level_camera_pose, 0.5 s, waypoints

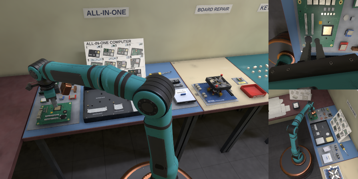R -411 680 654, 1 100 0, -43 0 90, 15. Camera 786, 2 65 76, 100 -3 0
R397670414501600500457500590015

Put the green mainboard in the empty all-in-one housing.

R389682411501600500479500598015
